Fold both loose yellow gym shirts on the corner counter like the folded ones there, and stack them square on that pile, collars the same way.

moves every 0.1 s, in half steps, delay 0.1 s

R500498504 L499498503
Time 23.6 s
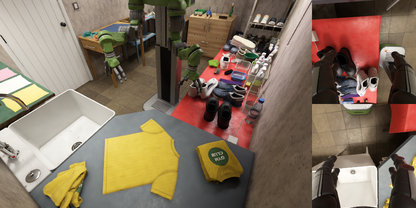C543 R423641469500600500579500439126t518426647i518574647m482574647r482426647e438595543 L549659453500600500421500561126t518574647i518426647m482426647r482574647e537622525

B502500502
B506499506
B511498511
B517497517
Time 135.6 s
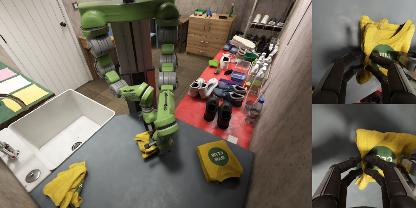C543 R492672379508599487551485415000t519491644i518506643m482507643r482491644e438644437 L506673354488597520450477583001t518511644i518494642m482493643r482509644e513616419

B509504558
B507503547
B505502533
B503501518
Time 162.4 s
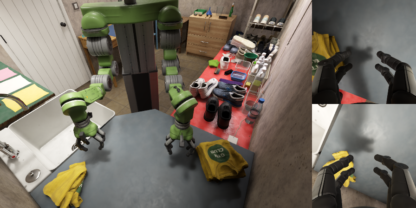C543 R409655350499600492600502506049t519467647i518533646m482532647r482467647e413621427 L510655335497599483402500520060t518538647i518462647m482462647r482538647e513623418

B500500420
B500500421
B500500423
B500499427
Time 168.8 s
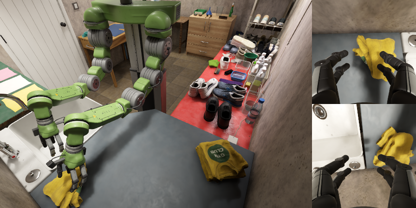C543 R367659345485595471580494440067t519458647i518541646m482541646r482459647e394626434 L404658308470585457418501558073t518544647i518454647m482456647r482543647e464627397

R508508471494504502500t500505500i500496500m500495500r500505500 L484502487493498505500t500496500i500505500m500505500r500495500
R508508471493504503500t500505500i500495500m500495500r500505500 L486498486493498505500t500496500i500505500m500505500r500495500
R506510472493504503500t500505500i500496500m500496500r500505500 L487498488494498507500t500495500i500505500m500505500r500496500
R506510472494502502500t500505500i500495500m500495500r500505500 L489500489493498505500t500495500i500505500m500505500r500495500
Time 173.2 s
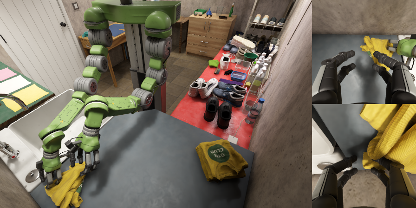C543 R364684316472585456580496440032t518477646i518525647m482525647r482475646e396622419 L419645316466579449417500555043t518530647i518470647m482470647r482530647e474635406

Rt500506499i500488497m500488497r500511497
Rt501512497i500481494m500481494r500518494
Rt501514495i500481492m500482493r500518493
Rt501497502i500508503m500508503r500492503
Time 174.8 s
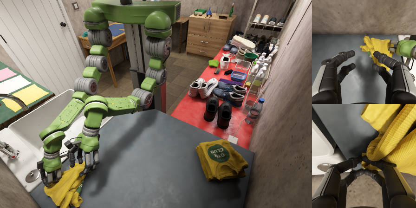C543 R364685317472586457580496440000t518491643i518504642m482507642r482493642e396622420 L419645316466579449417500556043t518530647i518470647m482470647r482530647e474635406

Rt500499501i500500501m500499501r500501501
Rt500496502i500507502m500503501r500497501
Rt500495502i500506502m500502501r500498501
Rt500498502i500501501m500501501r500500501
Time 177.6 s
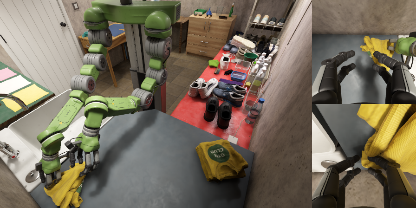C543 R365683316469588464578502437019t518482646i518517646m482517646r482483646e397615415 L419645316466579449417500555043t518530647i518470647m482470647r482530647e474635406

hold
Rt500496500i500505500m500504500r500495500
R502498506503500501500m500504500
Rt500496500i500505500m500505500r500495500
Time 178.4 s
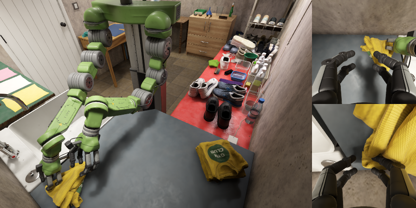C543 R366684315466588466576505436036t518474646i518526646m482526646r482474646e398608411 L419645316466579449417500555043t518530647i518470647m482470647r482530647e474635406

R499506509
R500508511i500501501
R502508512
R502510512
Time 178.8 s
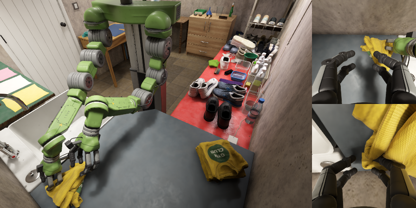C543 R366684315467588466576504436036t518474646i518526646m482526646r482474646e397608411 L419645316466579448417500555043t518530647i518470647m482470647r482530647e474635406

R500510511
hold
Ri500502502
Rt500502500i500500501m500498500r500502500
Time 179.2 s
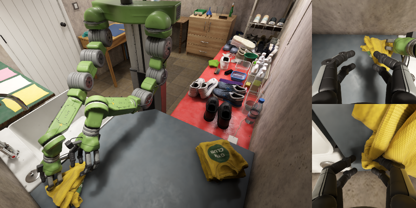C543 R366684315467588466577504436035t518474646i518525646m482526646r482474646e397608411 L419645316466579449417500555043t518530647i518470647m482470647r482530647e474635406

Rt500503500i500496500m500495499r500505499e500512506
R500510511502500499500t500508498i500489497m500488497r500513497
Rt500514496i500479493m500479493r500521493e500510504
Rt500513496i500480494m500482494r500518494
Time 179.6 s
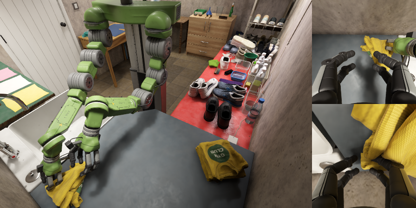C543 R366685315468588466577503436023t518480645i518519644m482518645r482483645e397609411 L419645316466579449417500555043t518530647i518470647m482470647r482530647e474635406

R499504509500498500500t500506499i500490498m500492498r500508498e497496499
R500502506t500500501i500501502m500502502r500498502e497486499
Rt500498502i500504504m500504503r500496503e499498503
Rt500498502i500505503
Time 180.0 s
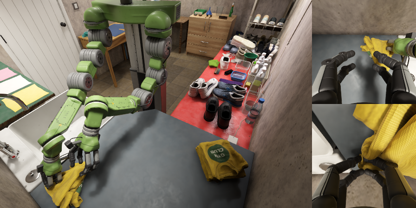C543 R365685316468588466577503436003t518488643i518507642m482508642r482492642e397608411 L419645316466579448417500556043t518530647i518470647m482470647r482530647e474635406

Ri500505503m500503502r500497502e498516507
Rt500499502i500503502m500500501r500500501
R498504507499500498500t500500501i500502501r500501500
Rt500501500i500499501m500496499r500504499
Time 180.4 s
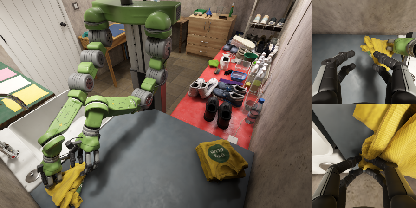C543 R366685316468588466577503436004t518488644i518508643m482511645r482490645e397610412 L419645316466579449417500555043t518530647i518470647m482470647r482530647e474635406

R500504506497498499500t500505499i500493498m500491497r500509497
Rt500507498i500491497m500490496r500510496
R500504506t500509497i500488495m500488495r500512495
Rt500511496i500486494m500486494r500514494
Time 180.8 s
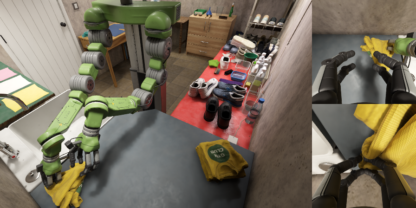C543 R365685316469588464578502437000t518490644i518507643m482506643r482494643e397614413 L419645316466579449417500556043t518530647i518470647m482470647r482530647e474635406

Ri500485493m500486493r500514493
R500504506499498498500t500514494i500482491m500482491r500518491
Rt500516492i500478488m500479488r500521488
Rt500519490i500474485m500476485r500524485
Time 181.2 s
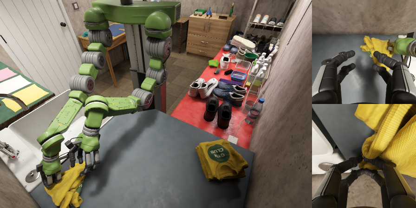C543 R365685316470588464578501438000t518491644i518507644m482506643r482495644e396614413 L419645316466579449417500555043t518530647i518470647m482470647r482530647e474635406

R500506506497500499500t500522488i500470481m500471482r500529481
Rt500523487i500469480m500471481r500529480
hold
Rm500471480r500530480
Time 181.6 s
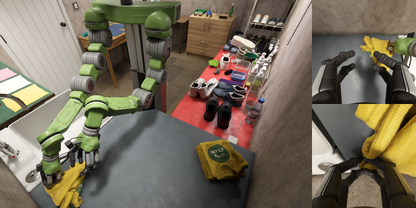C543 R365685316470588463578500438000t518491644i518506644m482505643r482496643e396616414 L419645316466579448417500555043t518530647i518470647m482470647r482530647e474635406

R502506506
hold
hold
R500494506 L528500513502498499500t500501500i500498500m500498500r500502500
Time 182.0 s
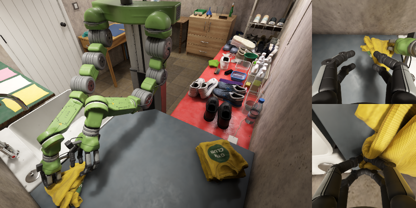C543 R365685316470588463578500438000t518491644i518506644m482505643r482496643e396616414 L419645316466579449417500556043t518530647i518470647m482470647r482530647e474635406

R501484508498500501500 L557500525501496497500t500502500i500497500
R501470508t500520489i500471482m500473483r500527483 L568502532501496497500t500503500m500497500r500502500
R502464510t500515493i500479489m500481490r500519490 L569500533501494497500i500498500r500502500
R501462508497500503500t500509496i500487494m500489495r500511495 L566500532501494497500t500502500i500498500m500498500r500502500
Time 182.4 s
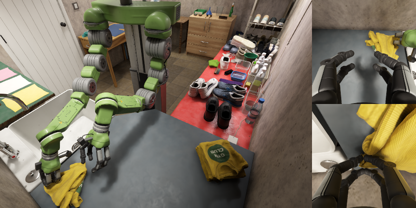C543 R365681316470588462578500438000t518491645i518507644m482505643r482495643e397619416 L430646321468580448415501553048t518532647i518468647m482468647r482532647e478638410

R501464508 L563502529500496496500t500502500i500498500m500498500r500503500
R498462507498500501500r500512494 L560504528502496495500t500503500i500497500m500497500r500503500
R498460507498500501500m500488494 L558504529502494495500
R501458508497498503500i500486494 L557504530t500502500i500497500m500497500r500503500
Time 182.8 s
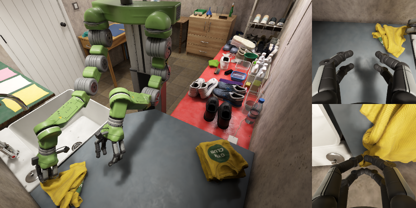C543 R365672317469587461578500438000t518491645i518507644m482506644r482495644e397622419 L446647328473581448413503550054t518535647i518465647m482465646r482535647e486642418

R504454509495494504500 L557504530501496497500t500502500i500497500m500497500
R508450510495494504500 L555504530501494497500t500502500r500503500
R511446511495494504500t500510496 L553504531500494496500t500502500i500498500m500498500e517512521
R513444510495494504500 L550504530
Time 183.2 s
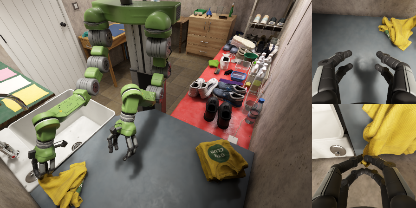C543 R366663319468584457580500441000t518491645i518506644m482506644r482495644e398624421 L456647333476581447412504547058t518537647i518463647m482463646r482537647e490643423

R515442511494494502500t500512495i500484492m500485493r500515493 L549506528500498496500t500502500i500498500m500498500r500502500
R520440512494494502500t500511495i500486493m500487494r500513494 L548506529
R522440513497494503500t500512494i500484492m500485493r500515492 L548506531500500496500
R523440515497494503500t500511495i500485493m500487494r500514493 L548506531
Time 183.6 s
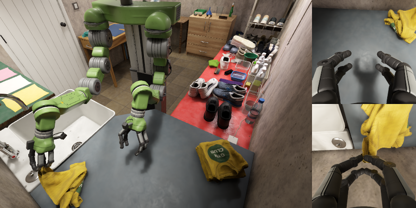C543 R371649321468582452584500445000t518491645i518507645m482506644r482495644e400624423 L469649340479582447411507546062t518539647i518461646m482461646r482539647e495646432

R523440515495494504500 L546506531499498498500t500501500i500499500m500499500r500501500
R525442514495494504500 L546508531499498496500
R525444516494494502500 L546508531t500502500i500498500m500498500r500502500
R528446517494492502500 L544508530500498496500
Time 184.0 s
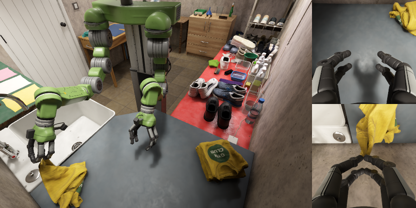C543 R376637323469579448586500449000t518491646i518507645m482506644r482495644e402624424 L478651345480582446411509545063t518540647i518461646m482461646r482540647e497648438

R531446520494488502500 L542508531
R537446522493488503500 L541508529499500496500i500499500m500499500
R542444525493488503500t500512494i500483492m500485492r500515492 L539508530499500496500t500501500i500499500m500499500r500501500
R549444526493488503500t500511495i500485493m500486494r500513494 L539506528
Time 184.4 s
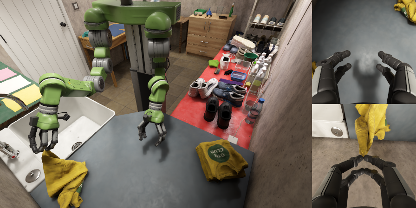C543 R385624328472575440590499457000t518491646i518507645m482506644r482495644e406623427 L488653352483582445411511545066t518541647i518459646m482459646r482541647e499649447

R551444527494488502500t500512494i500483491m500485492r500515492 L536506527499498498500t500501500i500498500m500498500r500501500
R554446528494486502500 L534508526499498496500r500501500
R551452527494488502500t500515493i500480489m500481490r500519490 L529508525i500499500m500499500
R531470518496492501500t500513494i500483492m500485493r500516492 L517502517
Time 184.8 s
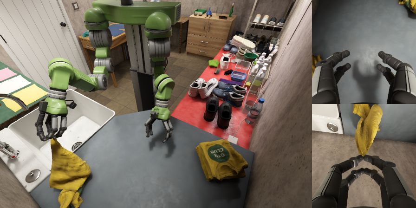C543 R395614332476572435594499465000t518491646i518506645m482505644r482495644e409622429 L495654357484582445411513544068t518542647i518458646m482458646r482542647e498650452

Rt500511495i500485493m500487494r500514493 L505500507
R503496503 L501500502t500501500r500501500
R522480513496496501500 L508502510501498497500
R544462524494490502500 L520502518499498496500
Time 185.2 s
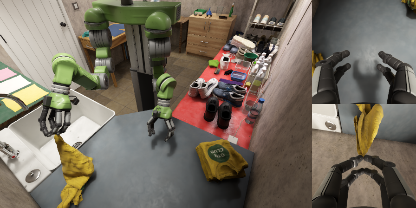C543 R400610334478571433595500468000t518491646i518507645m482506644r482495644e412622430 L497655359486582445411514543069t518543647i518458646m482458646r482542647e498650454

R553456531493486503500 L524502523
R500496506500500500500 L501498504
L499500503
hold
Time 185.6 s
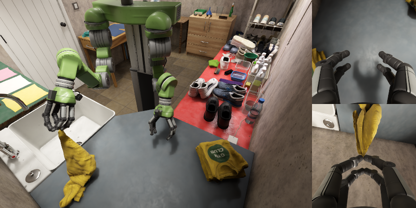C543 R403607336479569431596500471000t518491646i518507645m482506644r482495644e413621430 L499655360486582444411515543069t518543647i518458646m482458646r482542647e498650456

R498500501
L499498503
hold
hold
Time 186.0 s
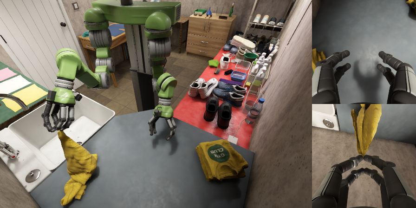C543 R403607336479570431596500471000t518491646i518507645m482506644r482495644e413621430 L499655360487582444411515543069t518543647i518458646m482458646r482542647e498650456

R500494504 L499494503
R499482503e500484500 L499482503e501482497
R499468503e500470500 L499468503e500468500
R500498504 L499498503500500500500
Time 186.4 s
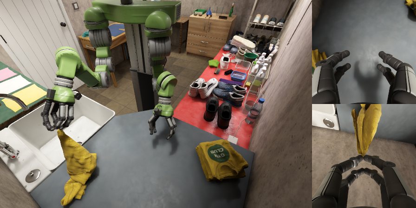C543 R403605336479569431596500471000t518491646i518507645m482506644r482495644e413620430 L499653359487581444411515543069t518543647i518458646m482458646r482542647e498649455

hold
R499498503
hold
hold
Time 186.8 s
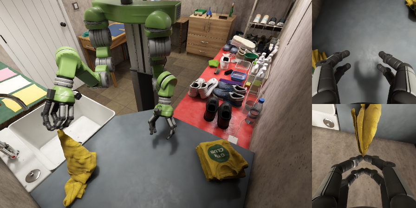C543 R403606336479570431596500471000t518491646i518507645m482506644r482495644e413620430 L499653359487582444411515543069t518543647i518458646m482458646r482542647e498649455

hold
hold
hold
hold
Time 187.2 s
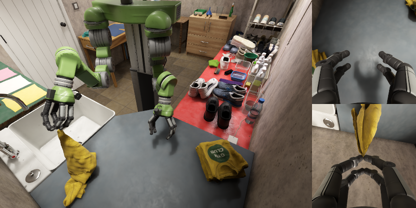C543 R403606336479570431596500471000t518491646i518507645m482506644r482495644e413620430 L499653359487582444411515543069t518543647i518458646m482458646r482542647e498649455

hold
hold
hold
hold
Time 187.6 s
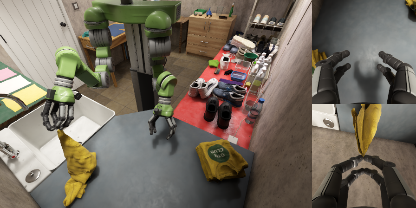C543 R403606336479570431596500471000t518491646i518507645m482506644r482495644e413620430 L499653359487582444411515543069t518543647i518458646m482458646r482542647e498649455

R501496504
R509492507498498501500 L495500493502500499500
R517486511496494501500 L489500483506500498500
R521482511496492500500 L484498476507500497500
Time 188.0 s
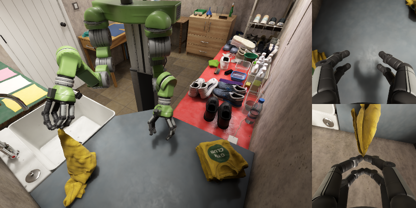C543 R404604337480569430596500473000t518491646i518507645m482506644r482495644e413620431 L498653357487583445411515543069t518543647i518458646m482458646r482542647e498648452

R526478511496490500500 L481500473510500498500
R529476514494490502500 L480502469510500498500
R533474517494490502500 L478500466510500498500
R534474517494488500500 L477500464510500498500
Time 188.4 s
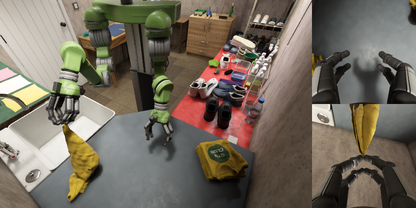C543 R410600339484566427598500479000t518491646i518507645m482506644r482495644e415620431 L494654351488587451411513544069t518543647i518458646m482458646r482542647e499646445

R534474517494488500500 L475500464511500496500
R533474517494488500500 L476500466511500496500
R532474516494488500500 L478500466510500498500
R529476514494490500500 L479500467510500498500
